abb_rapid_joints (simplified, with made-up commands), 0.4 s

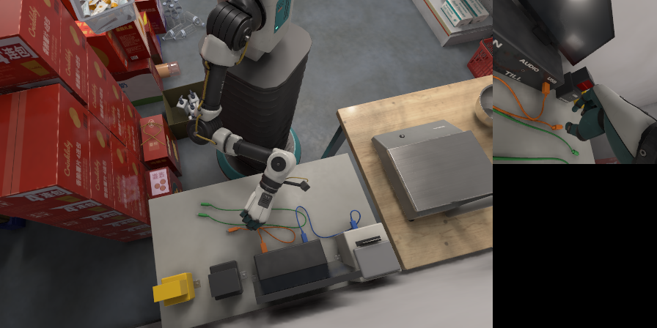R joints -6 33 109 -27 -102 60, 314 -527 954, -24 -41 -88, 38 -87 30, 13, tips 15 27 125, 15 67 125, 7 43 74, -10 40 66, -21 39 59. Torso joints 409. Base. Camera 412 -649 1844, -23 29 -93, 82 58 -3
MoveAbsJ [-6.0,33.2,109.1,-26.6,-101.8,60.2], v10, fine, tool0;
g_MoveTo 12.6;
Set_thumb [14.9,27.4,124.9];
Set_index [15.0,66.6,125.3];
Set_middle [6.6,43.3,74.0];
Set_ring [-10.2,40.0,65.8];
Set_little [-21.1,39.4,59.0];
Set_torso [408.5];
Set_base [0.0,0.0,0.0];

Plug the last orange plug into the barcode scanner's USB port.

MoveAbsJ [-5.5,31.8,107.0,-28.8,-99.2,42.6], v30, fine, tool0;
g_MoveTo 12.9;
Set_thumb [14.9,27.5,124.9];
Set_index [14.4,66.5,124.9];
Set_middle [6.5,43.4,74.2];
Set_little [-21.5,39.5,58.8];
